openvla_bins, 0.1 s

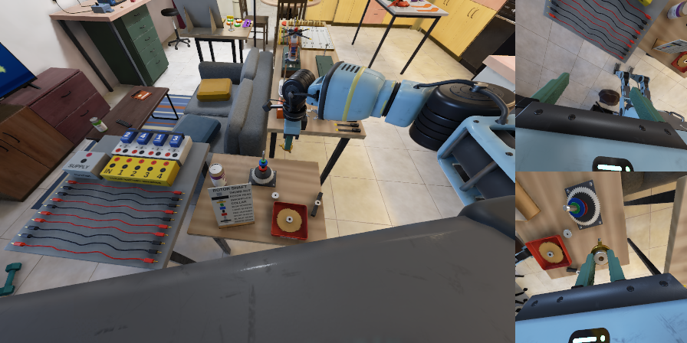R 110 -103 625, 0 58 82, 12 -81 57, 23. L -458 29 154, 0 58 82, 99 -13 10, 110. Base. Head -9 55. Camera 652, 0 -57 -82

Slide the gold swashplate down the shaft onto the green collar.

112 128 121 128 128 128 25 128 128 128 128 128 128 255 128 128 128 128 128
